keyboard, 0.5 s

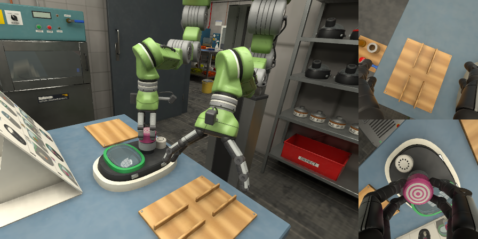R -87 319 618, -1 100 0, 10 0 -100, 41, tips 19 -29 146, 18 28 146, -18 28 146, -18 -28 146. L 74 290 375, -21 89 -40, -88 0 47, 126, tips 18 90 136, 18 -90 137, -18 -90 136, -18 90 137. Base. Camera 435, 3 39 92, 100 -6 0

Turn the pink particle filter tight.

R> e59 x15
